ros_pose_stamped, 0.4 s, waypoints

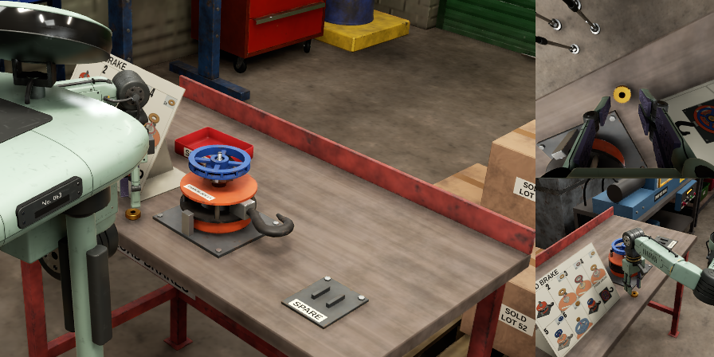R 573 166 57, 0 -1 -100, 61 79 -1, 45. Base. Camera -751 -965 1009, 76 45 -46, 53 -84 5
pose: {position: {x: 0.5728, y: 0.1660, z: 0.0573}, orientation: {x: 0.322, y: 0.947, z: -0.003, w: 0.000}}
gripper: {position: 0.0450}
base: {forward: 0.0000, left: 0.0000, turn_left: 0.000}

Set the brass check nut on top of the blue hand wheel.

pose: {position: {x: 0.5688, y: 0.1626, z: 0.0232}, orientation: {x: 0.321, y: 0.947, z: -0.003, w: 0.000}}
base: {forward: 0.0000, left: 0.0001, turn_left: 0.000}
